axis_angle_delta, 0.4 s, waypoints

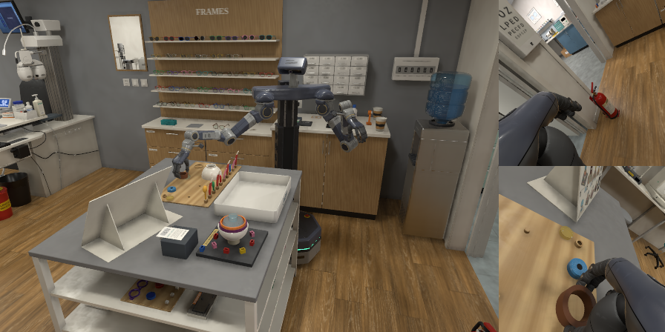R 406 -759 911, 0 0 -100, 73 -68 0, 51, tips 15 13 124, 24 78 125, 6 78 125, -10 40 61, -21 39 55. L 416 288 1063, 22 3 -98, -96 -17 -22, 96, tips 15 12 123, 21 -106 124, 4 -106 125, -13 -107 122, -28 -104 102. Base. Camera 2239 -605 1688, -92 12 -38, 14 99 -2

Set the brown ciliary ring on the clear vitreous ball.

right position: 1.3 7.7 6.2; rotation: 0.54 0.37 -0.76 0.5; gripper: 3.7; thumb: 0.1 2.3 -0.4; index: -0.1 -1.3 -0.2; middle: 0.0 -1.2 -0.3; ring: 0.0 0.1 -0.4; little: 0.0 0.1 -0.3
left position: 0.0 0.0 0.0; rotation: -0.53 0.34 0.78 0.4
base: 0.0 0.0 0.0
